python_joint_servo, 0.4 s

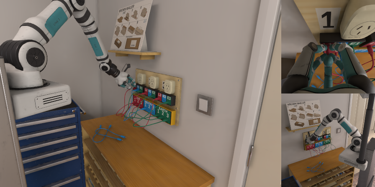R joints -11 40 106 71 -28 100, 736 19 313, 69 -32 -65, -73 -31 -61, 20, tips 0 -18 147, 17 -5 147, -1 16 145, 12 -17 93, -15 6 144. Torso joints 942. Camera -250 -697 593, 81 53 -26, 55 -84 2
arm.servo_j([-0.188, 0.706, 1.850, 1.244, -0.484, 1.752])
arm.gripper.move(0.020)
arm.move_thumb(0.000, -0.018, 0.147)
arm.move_index(0.017, -0.005, 0.147)
arm.move_middle(-0.001, 0.016, 0.145)
arm.move_ring(0.012, -0.017, 0.093)
arm.move_little(-0.015, 0.006, 0.144)
torso.move(0.942)

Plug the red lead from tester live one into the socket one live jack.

arm.servo_j([-0.203, 0.699, 1.881, 1.199, -0.513, 1.815])
arm.gripper.move(0.013)
arm.move_middle(-0.003, 0.003, 0.140)
arm.move_ring(0.013, -0.017, 0.093)
arm.move_little(-0.004, 0.006, 0.139)
